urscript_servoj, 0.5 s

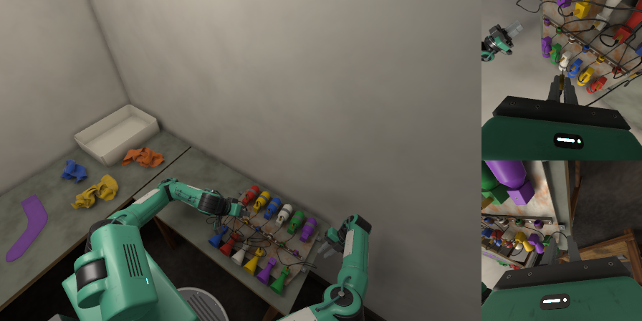R joints 96 28 -125 48 -45 96 -1, 682 -309 105, -48 21 -85, 15 -94 -31, 22. L joints 57 24 -51 130 41 -97 97, 528 20 243, 60 -38 -71, -15 82 -56, 9. Torso joints 624. Base. Camera 154 -285 1145, 48 44 -76, 69 -73 1
servoj([1.6791, 0.4832, -2.1752, 0.8399, -0.7828, 1.6835, -0.0228]) # right
rq_move(204) # right
servoj([0.9933, 0.4250, -0.8936, 2.2678, 0.7158, -1.6956, 1.6889]) # left
rq_move(234) # left
set_torso([0.624])
set_base([0.000, 0.000, 0.0000])

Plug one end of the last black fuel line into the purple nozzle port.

servoj([1.6810, 0.4841, -2.1749, 0.8417, -0.7823, 1.6844, -0.0216]) # right
servoj([1.2190, 0.1655, -1.2430, 2.0433, 0.6076, -1.6543, 1.2880]) # left
rq_move(255) # left
set_torso([0.623])
set_base([0.000, 0.000, 0.0002])
